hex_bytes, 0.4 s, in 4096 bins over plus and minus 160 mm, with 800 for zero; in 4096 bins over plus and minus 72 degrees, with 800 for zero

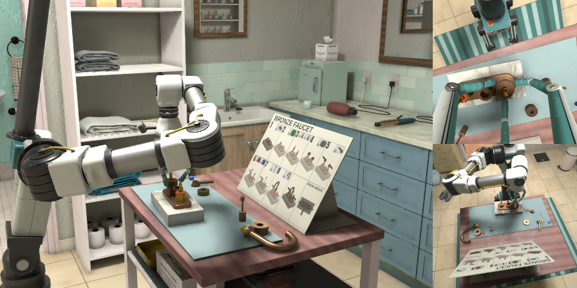R -147 482 1449, 0 100 0, 35 0 94, 49, tips 0 -31 199, 27 16 199, -27 16 199. Base. Camera 581, 0 25 97, 100 1 0

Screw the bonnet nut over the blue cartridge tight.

7FA7FA7FD7FE7FF838C3C8008318027D87E88008237E47FF800800800
